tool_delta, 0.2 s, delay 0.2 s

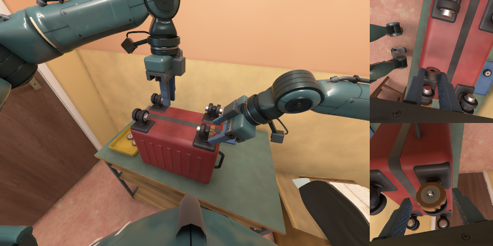R 95 269 278, -50 80 35, -33 19 -92, 66. L -46 182 321, -1 100 1, 34 0 94, 22. Base. Head 2 41. Camera 590, 0 65 76, 100 0 0

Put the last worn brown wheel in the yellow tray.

R505500507500500500495 L501500500500500500479 B500500500
